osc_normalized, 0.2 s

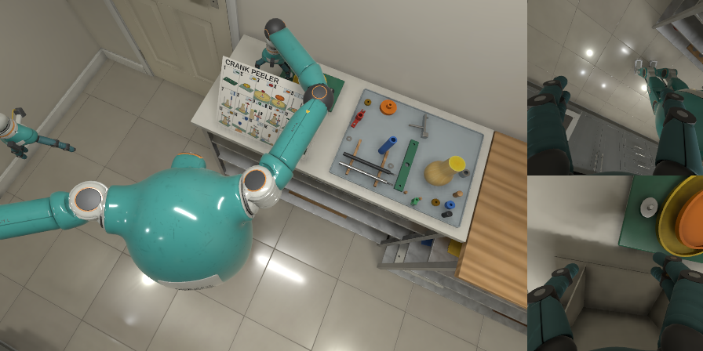R 570 -331 119, 0 1 -100, -26 -97 -1, 105, tips 0 -62 145, 12 60 147, -12 60 146. L 232 431 277, 0 0 -100, 0 -100 0, 126, tips 0 75 145, 12 -74 147, -12 -74 147. Base. Camera -182 -223 1131, 30 -3 -95, -9 -100 0

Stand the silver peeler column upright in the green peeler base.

[-0.135, -0.176, -0.013, 0.015, 0.030, -0.178, -0.33, 0.000, 0.022, 0.000, 0.000, -0.038, 0.000, 0.000, -0.038, 0.000, 0.000, 0.000, 0.000, 0.000, 0.000, 0.000, -1.00, 0.000, 0.000, 0.000, 0.000, 0.000, 0.000, 0.000, 0.000, 0.000, 0.000, 0.000, 0.000]
